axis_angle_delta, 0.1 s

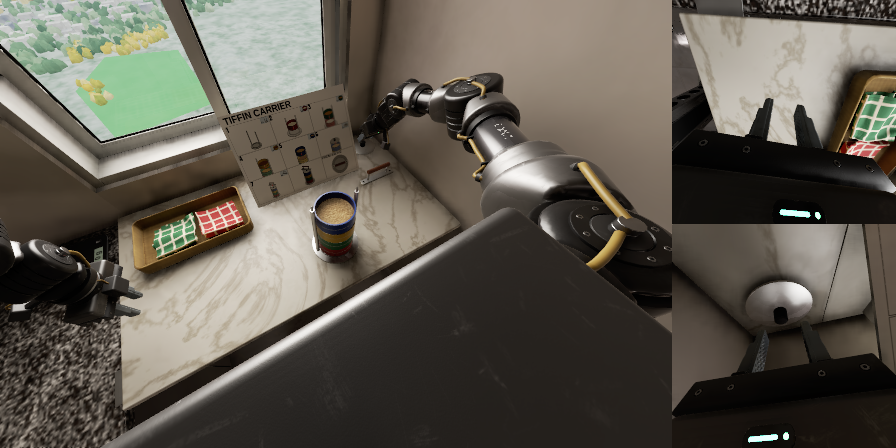R 738 -535 68, 57 0 -82, 1 100 0, 46. L 449 309 113, 0 0 -100, 98 -20 0, 30. Base. Camera 110 -35 648, 47 -27 -84, -50 -87 0

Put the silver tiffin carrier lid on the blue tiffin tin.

right position: 1.3 -0.2 -2.8; rotation: -0.58 -0.82 0.01 0.5
left position: 0.0 0.0 0.0
base: 0.0 0.0 0.0
